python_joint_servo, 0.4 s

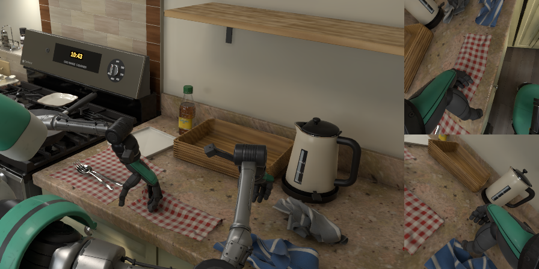R joints 77 71 -47 98 -100 75 -166, 563 -355 1009, -2 5 -100, 99 17 -1, 55, tips 15 12 124, 21 82 125, 4 82 125, -13 82 122, -28 85 109. L joints 104 19 -86 96 86 -77 38, 454 -75 949, -28 16 -95, -70 64 32, 69, tips 15 -5 124, 22 -89 125, 4 -89 126, -13 -90 122, -28 -92 108. Torso joints 202. Base. Camera -308 -752 1638, 77 48 -42, 54 -84 4
right.servo_j([1.335, 1.247, -0.824, 1.713, -1.749, 1.308, -2.896])
right.gripper.move(0.055)
right.move_thumb(0.015, 0.012, 0.124)
right.move_index(0.021, 0.082, 0.125)
right.move_middle(0.004, 0.082, 0.125)
right.move_ring(-0.013, 0.082, 0.122)
right.move_little(-0.028, 0.085, 0.109)
left.servo_j([1.816, 0.324, -1.506, 1.671, 1.507, -1.348, 0.657])
left.gripper.move(0.069)
left.move_thumb(0.015, -0.005, 0.124)
left.move_index(0.022, -0.089, 0.125)
left.move_middle(0.004, -0.089, 0.126)
left.move_ring(-0.013, -0.090, 0.122)
left.move_little(-0.028, -0.092, 0.108)
torso.move(0.202)
base.move(0.000, 0.000, 0.000)

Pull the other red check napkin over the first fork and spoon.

right.gripper.move(0.056)
right.move_thumb(0.015, 0.011, 0.124)
right.move_middle(0.004, 0.081, 0.125)
right.move_little(-0.028, 0.084, 0.109)
left.servo_j([1.812, 0.382, -1.499, 1.732, 1.509, -1.354, 0.660])
left.move_index(0.021, -0.089, 0.125)
left.move_ring(-0.013, -0.089, 0.121)
